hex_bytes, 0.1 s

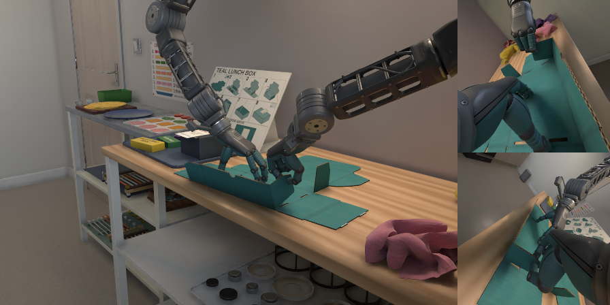R 139 335 943, 24 95 20, -64 0 77, 0, tips 19 37 106, 20 51 108, 7 45 63, -10 42 56. L 31 375 1089, 5 100 3, -90 3 43, 96, tips 16 11 122, 21 -106 124, 4 -107 126, -13 -107 122. Base. Camera 1250, 0 27 96, 100 0 0

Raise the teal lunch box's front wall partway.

8317FA7C88057D17F5FE9800800800800800800800800800800800800800800800800800800000800800800800800800800800800800800800800800800
